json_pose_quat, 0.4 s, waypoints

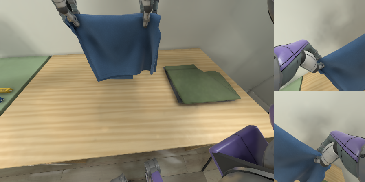R 497 -179 295, 32 -9 -94, 90 -28 34, 3, tips 16 30 124, 22 48 125, 7 48 126, -12 47 122. L 558 17 294, 33 -10 -94, -90 27 -34, 0, tips 19 -40 123, 22 -57 126, 4 -54 125, -13 -49 122. Base. Head -22 52. Camera 189 -28 376, 57 -23 -79, -37 -93 0
{"right": {"position": [0.497, -0.179, 0.295], "rotation": [0.135, 0.792, 0.586, 0.103], "gripper": 0.003, "thumb": [0.016, 0.030, 0.124], "index": [0.022, 0.048, 0.125], "middle": [0.007, 0.048, 0.126], "ring": [-0.012, 0.047, 0.122]}, "left": {"position": [0.558, 0.017, 0.294], "rotation": [0.103, -0.585, 0.792, -0.141], "gripper": 0.000, "thumb": [0.019, -0.040, 0.123], "index": [0.022, -0.057, 0.126], "middle": [0.004, -0.054, 0.125], "ring": [-0.013, -0.049, 0.122]}, "base": [0.000, 0.000, 0.000], "head": [-0.384, 0.907]}

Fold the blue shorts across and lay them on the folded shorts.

{"right": {"gripper": 0.000, "thumb": [0.019, 0.064, 0.109], "index": [0.018, 0.027, 0.114], "middle": [0.005, 0.037, 0.120], "ring": [-0.012, 0.046, 0.122]}, "left": {"position": [0.557, 0.017, 0.295], "thumb": [0.020, -0.071, 0.107], "index": [0.019, -0.033, 0.116], "middle": [0.005, -0.043, 0.120], "ring": [-0.012, -0.048, 0.122]}, "base": [-0.003, -0.004, -0.009]}
